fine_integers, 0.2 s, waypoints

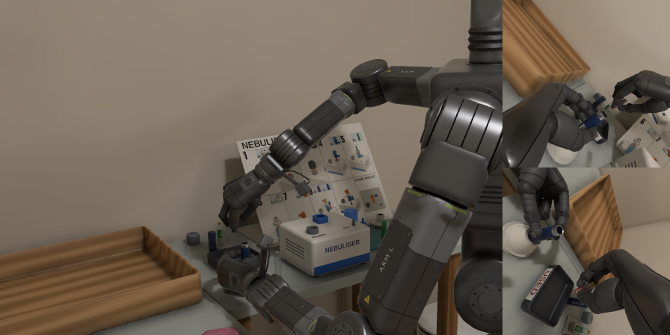R 539 -156 117, 38 -31 -87, 60 80 -3, 2, tips 15 39 124, 24 56 125, 6 56 124, -10 43 56, -22 41 51. L 482 -61 76, 16 -98 -10, -99 -16 0, 13, tips 15 -32 124, 24 -60 126, 6 -60 125, -10 -43 56, -22 -42 51. Base. Camera -38 1088 600, 38 -89 -25, -92 -38 -5
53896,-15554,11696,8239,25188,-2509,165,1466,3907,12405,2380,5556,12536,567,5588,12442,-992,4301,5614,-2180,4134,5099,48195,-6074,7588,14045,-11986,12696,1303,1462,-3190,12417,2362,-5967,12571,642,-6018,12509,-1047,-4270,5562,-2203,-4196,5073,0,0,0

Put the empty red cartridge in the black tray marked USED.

55122,-17177,9196,9615,23469,-3301,0,1640,4933,12015,2241,4988,12326,566,5224,12265,-1003,4325,5603,-2116,4053,5165,48173,-6012,7284,14075,-12008,12660,33,1418,-5472,11543,2139,-4757,12171,534,-5021,12089,-1073,-4262,5555,-2127,-4112,5136,-1,0,0
